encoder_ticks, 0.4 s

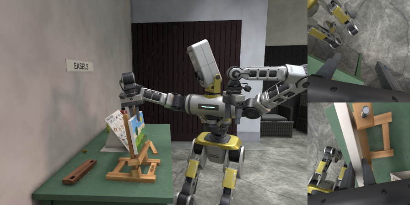R joints 117 54 -96 90 116 -103 16, 439 -267 967, -6 16 -99, 40 -90 -17, 16. L joints 147 49 -111 124 138 -91 21, 270 165 985, -9 -3 -99, 73 67 -9, 78. Torso joints 249. Base. Camera 1240 357 1198, -83 -54 -14, -54 84 -1
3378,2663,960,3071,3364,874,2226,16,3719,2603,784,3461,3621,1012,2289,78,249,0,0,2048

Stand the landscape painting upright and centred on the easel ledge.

3356,2677,956,3091,3351,896,2224,0,3719,2604,784,3461,3621,1012,2289,78,249,0,0,2048
